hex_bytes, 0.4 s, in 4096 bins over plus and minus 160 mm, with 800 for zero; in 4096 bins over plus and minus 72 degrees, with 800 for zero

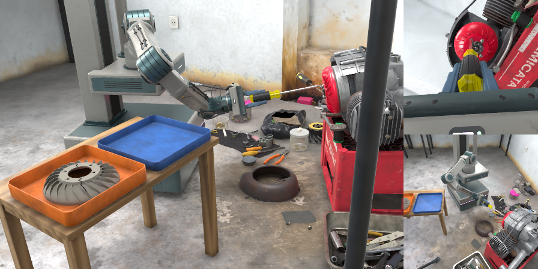R 200 557 1530, 98 -19 -11, 11 86 -49, 31. Base. Camera 952, -2 42 91, 100 6 0

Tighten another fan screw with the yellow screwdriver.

80D82E8017FF7FD25BCEF7FE8007FF
